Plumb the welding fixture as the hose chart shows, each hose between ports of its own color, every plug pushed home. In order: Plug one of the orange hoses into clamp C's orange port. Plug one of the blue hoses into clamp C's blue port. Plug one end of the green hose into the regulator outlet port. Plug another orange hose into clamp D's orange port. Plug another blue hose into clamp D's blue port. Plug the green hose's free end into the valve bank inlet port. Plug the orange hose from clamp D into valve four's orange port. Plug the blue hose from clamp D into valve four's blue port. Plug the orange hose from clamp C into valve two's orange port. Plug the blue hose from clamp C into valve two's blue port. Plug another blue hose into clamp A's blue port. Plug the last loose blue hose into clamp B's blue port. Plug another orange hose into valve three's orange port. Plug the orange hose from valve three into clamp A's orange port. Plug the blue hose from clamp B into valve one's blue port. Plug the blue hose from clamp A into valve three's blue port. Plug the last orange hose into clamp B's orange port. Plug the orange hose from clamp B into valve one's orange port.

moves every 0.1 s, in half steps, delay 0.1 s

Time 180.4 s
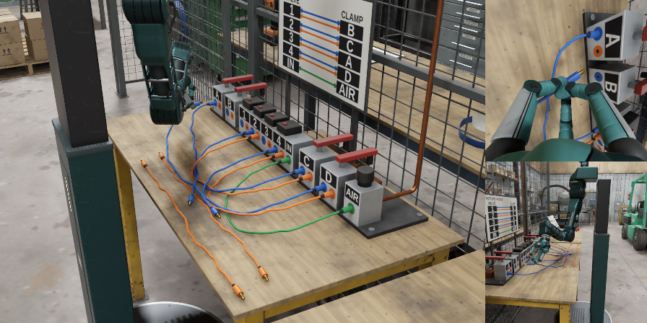C526 R455675720536584540593473473004t500493651i490494633m489506651e445646631

R551524496501534498500
R546524499501530498500
R540526499500524500500
R535522502500518500500
R524516503500512500500
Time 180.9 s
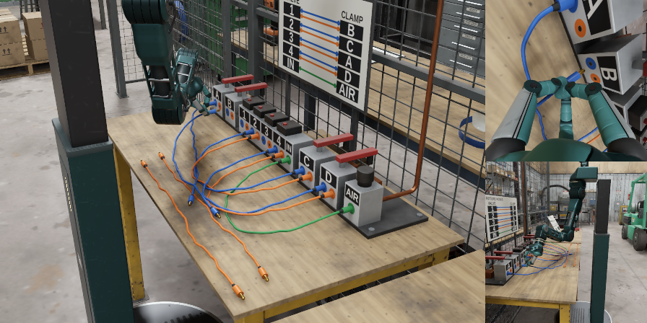C526 R468682720546584528581473449004t500493651i490494633m489506651e447646631

R513508504
R505504504
hold
hold
hold
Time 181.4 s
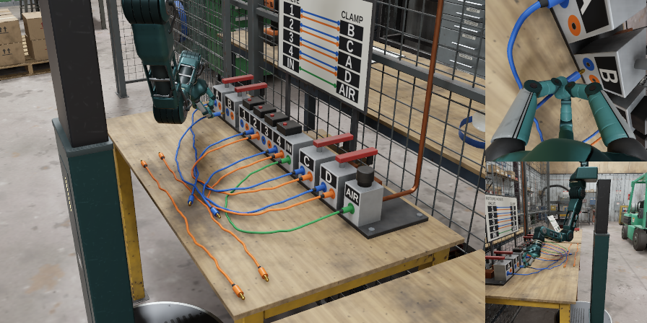C526 R471683720547584527579473446004t500493651i490494633m489506651e448645632

hold
hold
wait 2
R508500502499496502500
R513500506499492504500
R514500508
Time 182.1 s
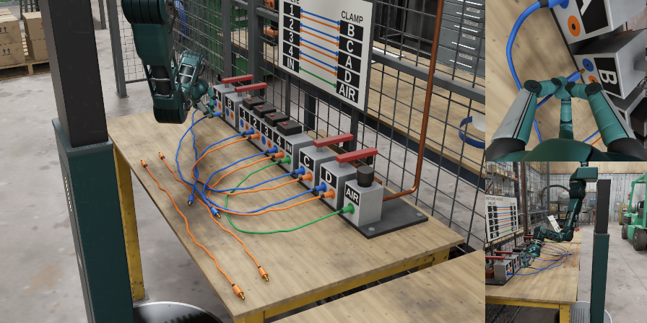C526 R472683721546584527581473447004t500493651i490494633m489506651e448645632

R514502508
R514500508
R514498508
R515498506
R519498508
